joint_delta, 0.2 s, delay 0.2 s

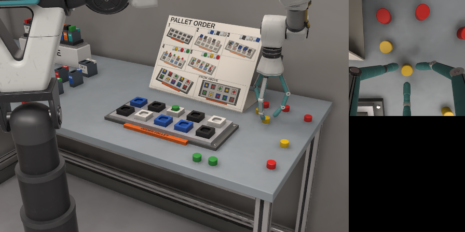R joints 27 95 -68 75 -72 53 -48, 304 -688 32, 0 0 -100, -93 -38 0, 41, tips 0 -26 200, 23 14 200, -24 14 199. Torso joints 454. Base. Camera -938 -256 675, 89 -9 -45, -11 -99 -2

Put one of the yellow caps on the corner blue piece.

R495485496488498489499467t500513500i489493500m510494500 B500500500
